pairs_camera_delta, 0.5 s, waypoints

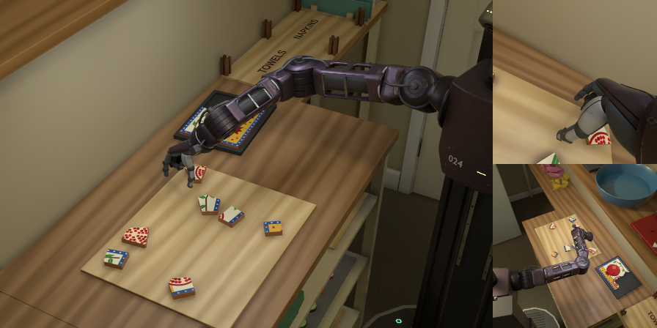R -167 34 1734, -13 89 44, -81 -35 47, 42, tips 13 2 105, 13 76 106, 5 36 62, -9 34 55, -18 33 50. Base. Camera 1138, 1 -80 -60

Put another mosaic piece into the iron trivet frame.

position x=-64 y=+73 z=-90 rotation rx=-4.0 ry=-21.4 rz=-13.6 grip=-1 thumb thumb_x=+0 thumb_y=+0 thumb_z=+0 index index_x=+0 index_y=+0 index_z=+0 middle middle_x=+0 middle_y=+0 middle_z=-1 ring ring_x=+0 ring_y=+0 ring_z=+0 little little_x=+0 little_y=+0 little_z=+0 | base forward=+0 left=+0 turn_left=+0.0
